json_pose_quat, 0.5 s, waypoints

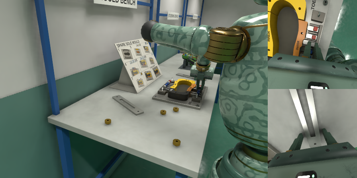R 615 -183 13, 0 0 -100, 46 -89 0, 67. L 353 40 60, 18 -22 -96, -77 -64 0, 12. Base. Camera -360 749 409, 85 -37 -37, -39 -92 3
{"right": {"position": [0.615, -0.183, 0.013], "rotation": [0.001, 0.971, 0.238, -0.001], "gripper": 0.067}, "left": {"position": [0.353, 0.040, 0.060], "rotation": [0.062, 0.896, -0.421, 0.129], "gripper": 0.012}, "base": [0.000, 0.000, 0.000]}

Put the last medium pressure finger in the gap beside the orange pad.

{"right": {"position": [0.617, -0.183, 0.013], "rotation": [0.001, 0.971, 0.238, -0.002]}, "left": {"position": [0.352, 0.041, 0.069], "rotation": [0.058, 0.897, -0.421, 0.119], "gripper": 0.000}}
